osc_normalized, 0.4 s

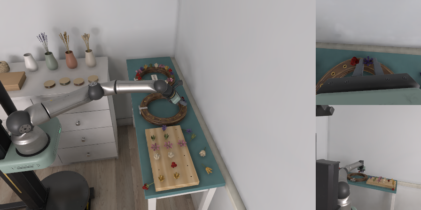R 887 152 66, 69 12 -71, 18 -98 0, 27. Base. Camera 541 -793 928, 14 73 -67, 98 -17 2

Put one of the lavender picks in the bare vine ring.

[0.001, -0.001, -0.058, 0.000, 0.000, 0.000, 0.56, 0.000, 0.000, 0.000]
